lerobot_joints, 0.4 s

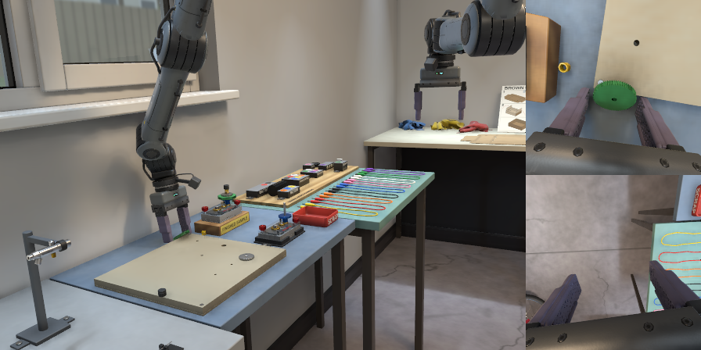R joints 16 -5 -17 81 -1 -98 19, 508 -95 1099, 0 0 -100, 0 100 0, 94. L joints 0 21 45 31 -31 -49 58, 196 539 823, -2 -16 -99, -99 13 0, 64. Torso joints 763. Base. Camera -828 -188 1239, 89 40 -21, 40 -91 -6
{"right_j1.pos": 16.2, "right_j2.pos": -5.2, "right_j3.pos": -16.9, "right_j4.pos": 80.6, "right_j5.pos": -0.9, "right_j6.pos": -97.6, "right_j7.pos": 18.5, "right_grip.pos": 100, "left_j1.pos": 0.0, "left_j2.pos": 20.5, "left_j3.pos": 44.9, "left_j4.pos": 31.0, "left_j5.pos": -30.9, "left_j6.pos": -49.4, "left_j7.pos": 57.8, "left_grip.pos": 68, "t1.pos": 763.5, "forward.pos": 0.0, "left.pos": 0.0, "turn_left.pos": 0.0}

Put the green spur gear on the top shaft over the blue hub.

{"right_j1.pos": 16.2, "right_j2.pos": -5.2, "right_j3.pos": -16.9, "right_j4.pos": 80.6, "right_j5.pos": -0.9, "right_j6.pos": -97.6, "right_j7.pos": 18.5, "right_grip.pos": 100, "left_j1.pos": 0.0, "left_j2.pos": 20.6, "left_j3.pos": 45.0, "left_j4.pos": 31.0, "left_j5.pos": -31.0, "left_j6.pos": -49.3, "left_j7.pos": 57.7, "left_grip.pos": 20, "t1.pos": 763.5, "forward.pos": 0.0, "left.pos": -0.1, "turn_left.pos": 0.0}
